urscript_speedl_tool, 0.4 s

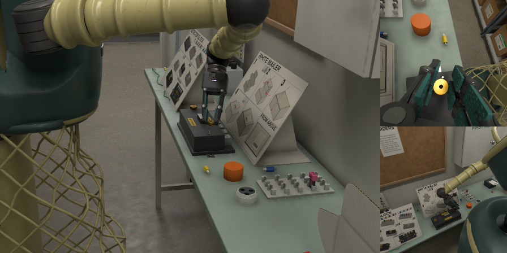R 80 562 1433, -11 82 -55, -98 0 19, 24. Camera 1532, 1 38 92, 100 -2 0

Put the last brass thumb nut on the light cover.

speedl(in_tool([0.031, 0.006, 0.044, -0.02, 0.01, -0.01]), a=5)
rq_move(255)
